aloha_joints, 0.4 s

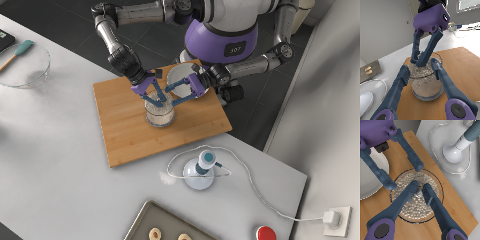R joints 64 94 -49 103 -60 72 -39, 445 -452 982, 42 48 -77, 75 -66 0, 11. L joints 75 -23 -79 61 -116 15 6, 433 -405 988, 17 -98 -13, -99 -17 0, 50. Torso joints 109. Camera 861 -524 1694, -41 16 -90, 26 96 5
[1.316, -0.410, -1.376, 1.069, -2.024, 0.269, 0.103, 0.50, 1.116, 1.637, -0.855, 1.801, -1.055, 1.265, -0.672, 0.11, 0.109]

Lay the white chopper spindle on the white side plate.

[1.317, -0.413, -1.383, 1.057, -2.017, 0.271, 0.097, 0.50, 1.135, 1.620, -0.823, 1.785, -1.063, 1.313, -0.650, 0.00, 0.109]
